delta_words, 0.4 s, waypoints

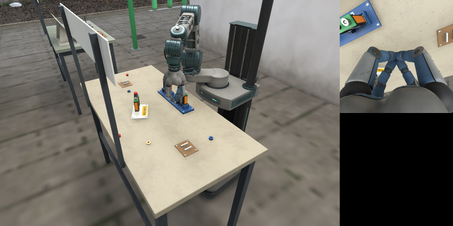R 10 583 949, -1 100 -1, -60 -1 -80, 5, tips 0 -12 155, 13 0 155, 0 12 155, -12 0 155. Base. Camera 732, -1 58 81, 100 2 0

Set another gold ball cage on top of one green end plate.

R right 41 up 26 away 123 tipaway 1 ccw 23 close 5t500509495i485500491m500484491r515500491 B500500500
